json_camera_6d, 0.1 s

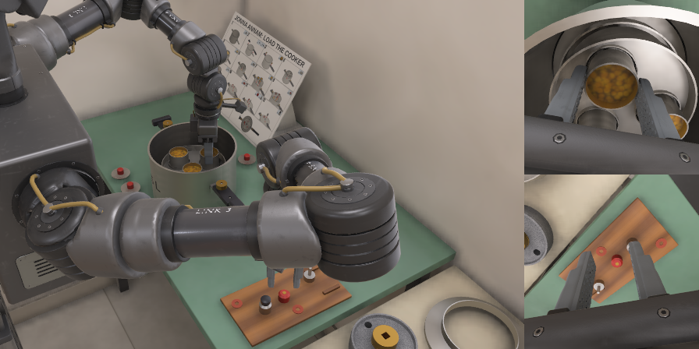R 40 195 1030, -3 78 62, -100 -3 -1, 35. L -140 -57 1474, -3 78 62, 4 62 -78, 50. Base. Camera 988, 3 -78 -62
{"right": {"position": [0.040, 0.195, 1.030], "rotation": [-0.010, 0.623, -0.782, -0.999, -0.032, -0.013], "gripper": 0.035}, "left": {"position": [-0.140, -0.057, 1.474], "rotation": [0.999, 0.002, 0.050, 0.038, 0.621, -0.783], "gripper": 0.050}, "base": [0.000, 0.000, 0.000]}

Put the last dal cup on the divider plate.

{"right": {"position": [0.040, 0.195, 1.030], "rotation": [-0.010, 0.623, -0.782, -0.999, -0.032, -0.013], "gripper": 0.035}, "left": {"position": [-0.140, -0.056, 1.474], "rotation": [0.999, 0.002, 0.050, 0.038, 0.621, -0.783], "gripper": 0.065}, "base": [0.000, 0.000, 0.000]}
